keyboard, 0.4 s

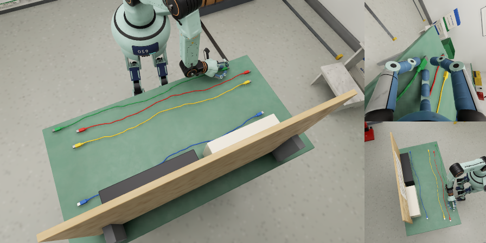R 271 998 785, 81 46 37, 57 -44 -69, 25, tips 0 -20 147, 18 10 146, -17 11 146. Base. Camera 1018, 4 91 42, 100 -4 0

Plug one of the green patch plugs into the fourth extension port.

> d1 f2 x8 thumb 0 5 -1 index -3 -2 0 middle 3 -2 -1
